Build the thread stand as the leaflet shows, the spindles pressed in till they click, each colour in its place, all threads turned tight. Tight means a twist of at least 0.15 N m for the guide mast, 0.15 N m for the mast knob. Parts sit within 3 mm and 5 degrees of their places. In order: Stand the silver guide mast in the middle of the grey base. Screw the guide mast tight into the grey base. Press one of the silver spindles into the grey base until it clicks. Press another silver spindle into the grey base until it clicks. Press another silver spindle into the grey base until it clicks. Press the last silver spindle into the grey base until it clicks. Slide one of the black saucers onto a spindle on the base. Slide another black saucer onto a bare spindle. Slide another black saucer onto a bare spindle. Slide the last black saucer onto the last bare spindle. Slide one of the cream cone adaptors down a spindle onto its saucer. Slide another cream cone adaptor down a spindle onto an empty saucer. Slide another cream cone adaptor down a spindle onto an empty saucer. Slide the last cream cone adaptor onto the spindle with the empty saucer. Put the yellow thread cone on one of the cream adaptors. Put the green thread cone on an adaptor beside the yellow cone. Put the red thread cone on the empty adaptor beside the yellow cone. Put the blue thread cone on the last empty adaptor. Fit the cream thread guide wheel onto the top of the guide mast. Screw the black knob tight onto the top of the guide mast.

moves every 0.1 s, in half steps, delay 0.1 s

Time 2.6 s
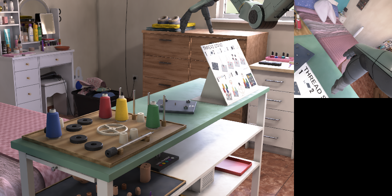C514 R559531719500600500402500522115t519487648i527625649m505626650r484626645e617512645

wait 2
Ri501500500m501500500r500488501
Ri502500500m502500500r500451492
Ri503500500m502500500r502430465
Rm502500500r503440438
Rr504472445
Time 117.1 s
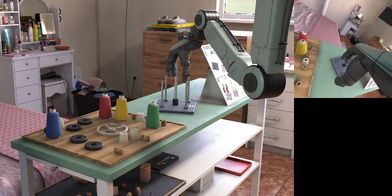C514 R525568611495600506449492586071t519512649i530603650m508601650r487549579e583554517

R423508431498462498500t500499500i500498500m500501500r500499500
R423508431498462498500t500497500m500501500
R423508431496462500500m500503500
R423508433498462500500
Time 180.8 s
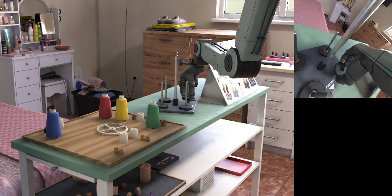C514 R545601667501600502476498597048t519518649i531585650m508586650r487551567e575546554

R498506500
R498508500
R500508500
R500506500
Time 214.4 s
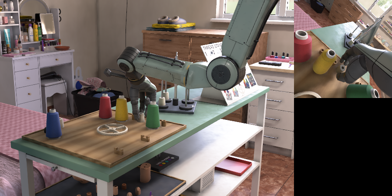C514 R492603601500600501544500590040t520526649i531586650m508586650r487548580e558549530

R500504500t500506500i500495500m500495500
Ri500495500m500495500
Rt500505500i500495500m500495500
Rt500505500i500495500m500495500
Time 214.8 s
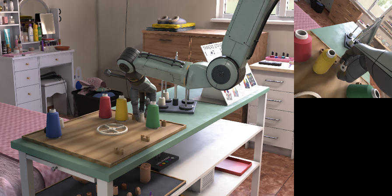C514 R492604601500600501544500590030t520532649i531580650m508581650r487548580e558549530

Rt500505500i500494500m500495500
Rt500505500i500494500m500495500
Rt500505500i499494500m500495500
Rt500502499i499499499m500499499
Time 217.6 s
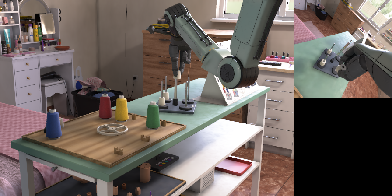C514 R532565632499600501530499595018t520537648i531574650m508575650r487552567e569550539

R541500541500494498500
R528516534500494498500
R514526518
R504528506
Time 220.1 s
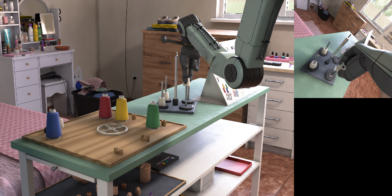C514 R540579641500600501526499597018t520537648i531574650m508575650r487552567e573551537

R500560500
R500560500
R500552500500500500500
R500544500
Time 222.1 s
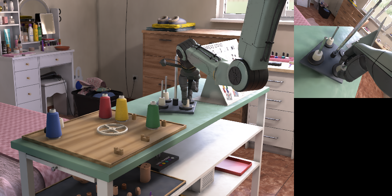C514 R540599641500600501526499597030t519531649i531580651m508581650r487551569e575552533

Rr500499507
Rm500501500r500500505
R500496500
R500474500r500500502
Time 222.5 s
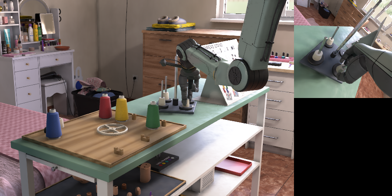C514 R540599641500600501526499597040t519526649i531586650m508586650r487549578e575552533

R500448500
R502430500504500500500
R506418500506500502500
R506410494508498502500
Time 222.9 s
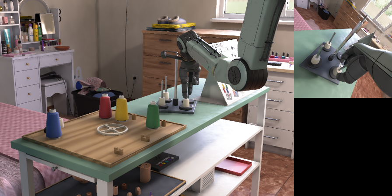C514 R540587641499600504526497597040t519526649i531586650m508586650r487549579e575551534

R500404484510496502500
R480412470508488502500
R459424461506482502500
R435448457502476502500
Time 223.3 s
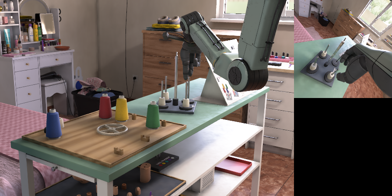C514 R538567637497599511520490598040t519526649i531586650m508586650r487549579e574552532

R415472457498470500500
R405490461498468498500
R402500463498468498500
R402508465496466498500
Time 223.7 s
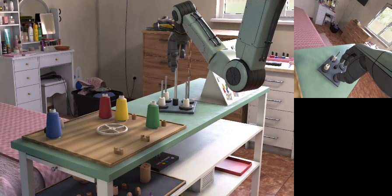C514 R519561627496599510498490599040t519526649i531586650m508586650r487549579e570551533

R402512465496466498500
R402512465496468498500
R402514465496468498500
R402516465498468500500
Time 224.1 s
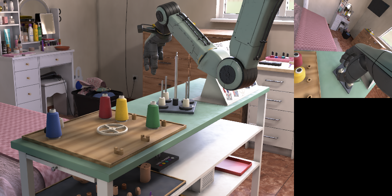C514 R497563620496600507473493596040t519526649i531586650m508586650r487549579e564550535

R404516465498470500500
R404514465498470498500
R404516465498468498500
R402516463498468500500
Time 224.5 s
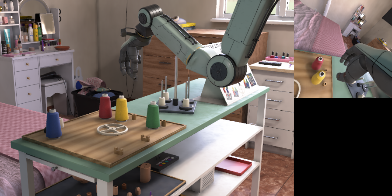C514 R476566612498600505451495587040t519526649i531586650m508586650r487549579e556547537

R404516463498470500500
R403516461498470500500
R403516461498470500500
R405518461498470500500
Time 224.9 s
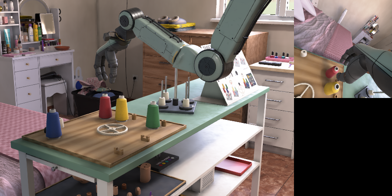C514 R454570603498600503432497573040t519526649i531586650m508586650r487549579e545543539

R405520459500470500500
R409522459500472502500
R415522461498474502500
R425526463498476500500
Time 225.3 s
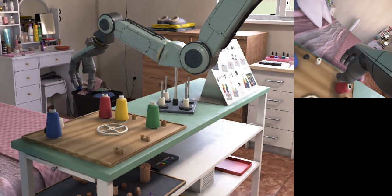C514 R434574594499600502418498557040t519526649i531586650m508586650r487549579e534537541

R438530467500478500500
R452534471500484502500
R464536474498488502500
R478536482
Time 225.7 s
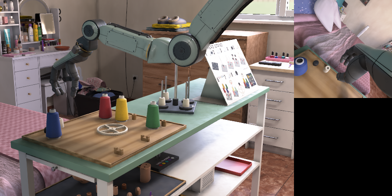C514 R421581587500600501410500544040t519526649i531586650m508586650r487549579e527532541

R490534490500498500500
R498522494500498500500
R500506498
hold
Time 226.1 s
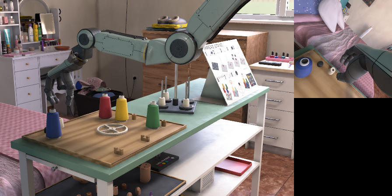C514 R419587585501600501409500542040t519526649i531586650m508586650r487549579e527532541

hold
R496518494
R490538488
R490548488
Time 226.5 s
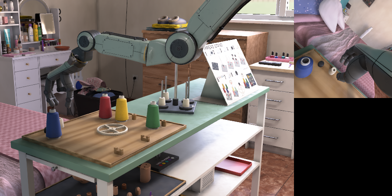C514 R418591584500600500409500542040t519526649i531586650m508586650r487549579e526531541

R494546490
R498542494
R500538498
R502530500
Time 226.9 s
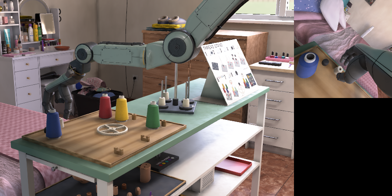C514 R417601583501600500409500542040t519526649i531586650m508586650r487549579e524530541

R502522500
R500512500
hold
hold
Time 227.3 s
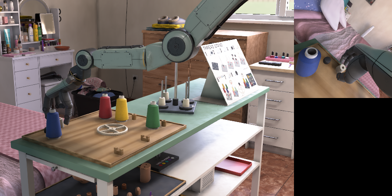C514 R417604583500600500409500542040t519526649i531586650m508586650r487549579e524530541

Rt500502500i500499500m500498500
R500502500t500506500i500496500m500495500
hold
Rt500505500i500496500m500495500
Rt500504500i500496500m500495500
R502500500t500504500i500496500m500495500
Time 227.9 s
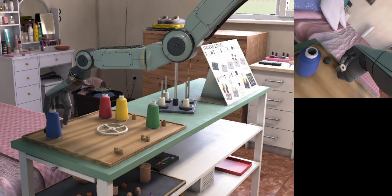C514 R417604583500600500409500542028t519533649i531581650m508579650r487549579e524530541

Rt500504500i500496500m500495500
Rt500504500i500496500m500495500
Rt500505500i500496500m500495500
Rt500500499i500496500m500500499
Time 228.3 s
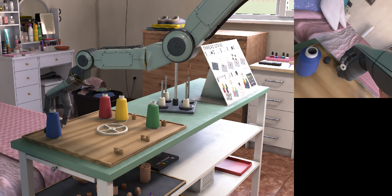C514 R417604583500600501409500542020t520536649i531576650m508575651r487549579e524530541

Rt500502499i499500500m500498499
Rt500507498i499499499m500497498r500500499
Rt501511498i499498499m500495499r500500496
Rt500509498
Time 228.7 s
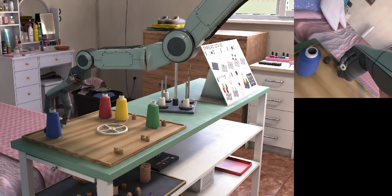C514 R417604583500600500409500542019t520537649i531576650m508574650r487549579e524530541

Rr500500496
Rt500507498i500496499r500500497
R500498500r500500497
R500480500m500495498r500501497
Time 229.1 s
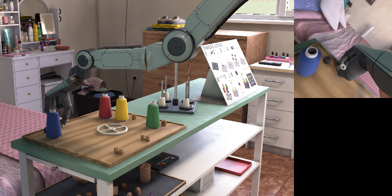C514 R417604583500600501409500542018t520538649i531576650m508574650r487549574e524530541

R502460502t500508498r500501497
R508446514500502502500r500501497
R520440528500506502500t500509498i499496499r500501497
R535438544500510500500t500510498m500494498
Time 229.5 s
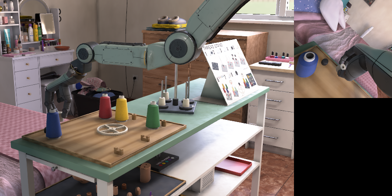C514 R420593586499600501410499544018t520538649i531576650m508574650r487550569e528533541

R549442555500512500500r500501498
R559444563500512500500t500510497r500501499
R565448567500512500500
R567450569500514500500
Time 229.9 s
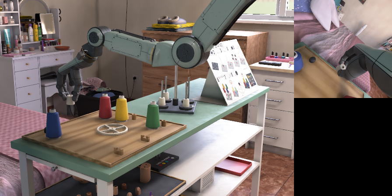C514 R430582597498600501414498551018t520538649i531576650m508574650r487551568e535536544

R569454567500514498500
R571456567502514498500
R573458567502516500500
R573460567502516500500
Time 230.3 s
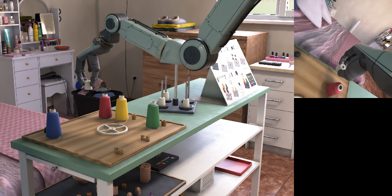C514 R448570614497600502421496561018t520538648i531576650m508574650r487552568e542538548

R575460567502514498500
R575460565500514498500
R575462565500516500500
R577462565502516500500
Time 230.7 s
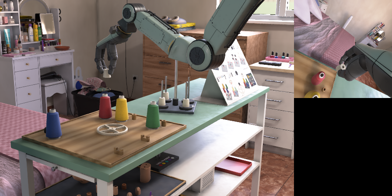C514 R464561629497600503429496570018t520538648i531576650m508574650r487552568e547539553

R579462565502516498500
R579462563502516498500
R579462563502516500500
R579464561502514500500
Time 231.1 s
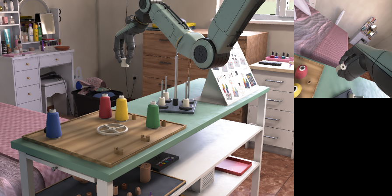C514 R480554641497600505437495577018t520538648i531576650m508574650r487552568e552538559

R579464561504514500500
R581466559504516500500
R581466559502516500500
R583468557502516500500
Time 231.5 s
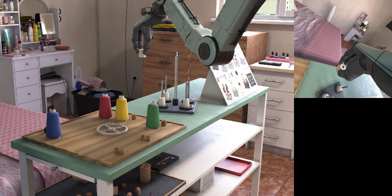C514 R498546655497600507446492584018t520538648i531576650m508574650r487552568e557536565

R585474555502516500500
R589480553502518500500
R593486549502518500500
R594506537500518500500
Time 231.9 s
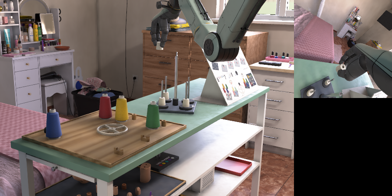C514 R518541667497600509458491590018t520538648i531576650m508574650r487552568e563534571

R592526525496518500500
R580550507494516498500
R566566491494514498500
R550572483494512498500
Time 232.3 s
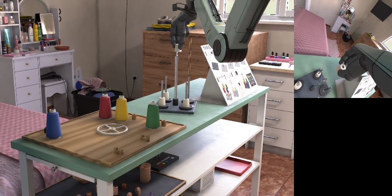C514 R537548671498600505469494595018t520538648i531576650m508574650r487552568e571538568

R536568484494510498500
R524562486494506498500
R518556490496504498500
R510548494
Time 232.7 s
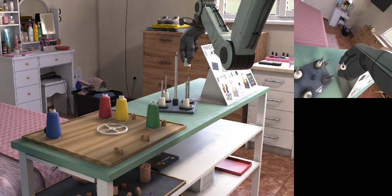C514 R545563667499600501475499597018t520538648i531576650m508574650r487552568e574542562

R502538498
R498520500
Rt499509498
R500500498
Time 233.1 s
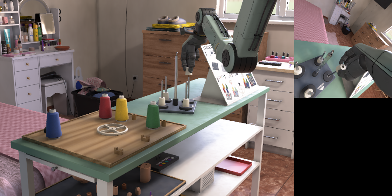C514 R545570667500600500476500597018t520538649i531576650m508574650r487552568e574543560

hold
hold
hold
R500500500
R500502498500500498500
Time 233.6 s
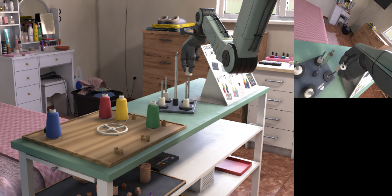C514 R545570667500600501476499597018t520538649i531575650m508574650r487552568e575543560

R500504496
R500506496502500498500
R500506498
R500506498
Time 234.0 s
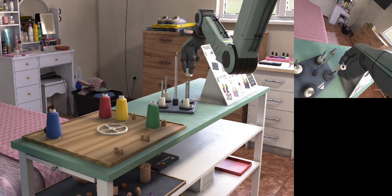C514 R545571666501600501476499597018t520538649i531575650m508574650r487552568e574543558

R500506500
R500508500
R500508500
R500506500
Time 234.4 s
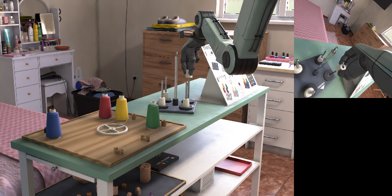C514 R545573666501600501476499597018t520538649i531575650m508574650r487552568e575544558

hold
R500502500
hold
hold
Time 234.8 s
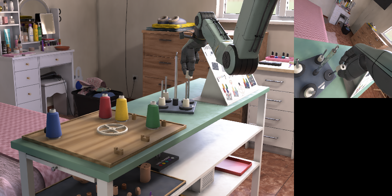C514 R545574666501600501476499597018t520538649i531575650m508574650r487552568e575544558

R500516500
R500534500
R500550500
R498558500
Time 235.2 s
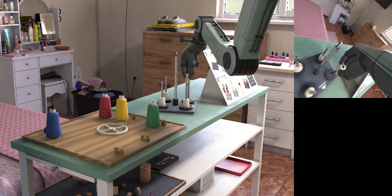C514 R545580666501600501476499597018t520537649i531575650m508574650r487552568e575544556

R500562500
R500558500
R500552500
R500544500
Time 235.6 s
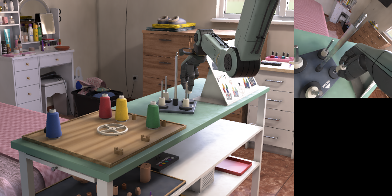C514 R545593666501600501476499597018t519537649i531575650m508574650r487552568e575545554

R500532500
R500522500
R500512500
hold
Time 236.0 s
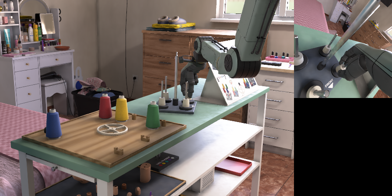C514 R545599666501600501476499597018t519537649i531575650m508574650r487552568e576546554

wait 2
R500500500t500505499i500498500m500497499
R500502500t500501500i500499500m500499500
Rt500499500i500501500m500501500
hold
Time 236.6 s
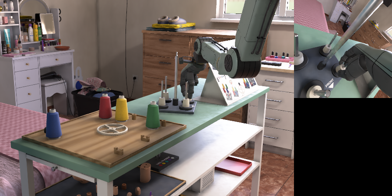C514 R545599666501600501476499597020t520536649i531575650m508574651r487552568e576546553

Rt500499500i500502500m500501500
Rm500501500
Rt500495500i500505500m500506500r500500501
Rt500492499i500508500m500509499r500498505
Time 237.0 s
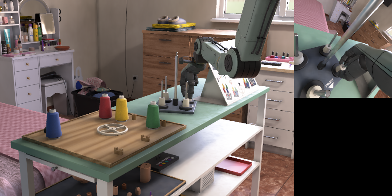C514 R545599666501600501476499597024t519534649i531578650m508577651r487552568e576546553

Rt500492499i500509500m500510499r500499506
Rr500499506
Rt500498500i500502500r500499506
R500492500t500499500r500499505
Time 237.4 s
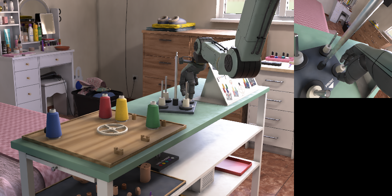C514 R545599666501600501476499597041t519526648i531587650m508586650r487550575e576546553

R500466500t500496500i500503500m500504500r500499504
R496440500500500502500t500492500i500507500m500507500
R490422500500498506500t500492500i500508500m500508500
R488412498500496510500m500505500
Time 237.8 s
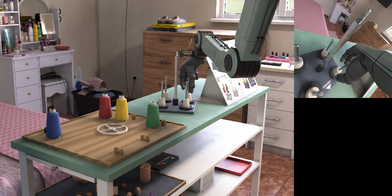C514 R544587666499600502475498597054t519520648i531593650m508593650r487549579e575545554

R492402498502496512500
R494394496502498512500
R496390492500498512500
R496392488500498512500
